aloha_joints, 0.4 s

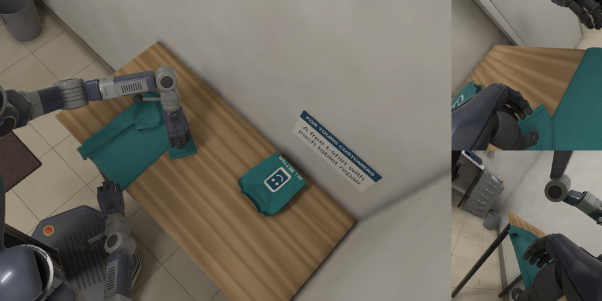R joints 63 52 -136 109 92 -15 -63, 256 33 834, 4 42 -90, 4 90 43, 50, tips 15 14 124, 21 79 125, 4 79 125, -13 80 121, -28 82 109. L joints 30 50 -50 60 73 -91 -81, 529 148 868, 0 0 -100, 10 100 0, 26, tips 15 -26 124, 21 -67 125, 4 -67 125, -13 -68 121, -28 -70 110. Torso joints 613. Base. Camera 352 -409 2163, 24 32 -92, 91 -40 10
[0.522, 0.871, -0.877, 1.046, 1.275, -1.582, -1.421, 0.27, 0.015, -0.026, 0.124, 0.021, -0.067, 0.125, 0.004, -0.067, 0.125, -0.013, -0.068, 0.121, -0.028, -0.070, 0.110, 1.102, 0.913, -2.369, 1.898, 1.603, -0.266, -1.100, 0.52, 0.015, 0.014, 0.124, 0.021, 0.079, 0.125, 0.004, 0.079, 0.125, -0.013, 0.080, 0.121, -0.028, 0.082, 0.109, 0.613, 0.000, 0.000, 0.000]

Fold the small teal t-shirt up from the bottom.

[0.460, 0.891, -0.869, 0.974, 1.280, -1.546, -1.437, 0.28, 0.015, -0.026, 0.124, 0.021, -0.067, 0.125, 0.004, -0.067, 0.125, -0.013, -0.068, 0.121, -0.027, -0.070, 0.110, 1.446, 0.711, -2.403, 1.752, 1.971, -0.536, -1.702, 0.52, 0.015, 0.015, 0.124, 0.021, 0.079, 0.125, 0.004, 0.080, 0.125, -0.013, 0.080, 0.122, -0.028, 0.082, 0.110, 0.613, 0.000, 0.000, 0.000]
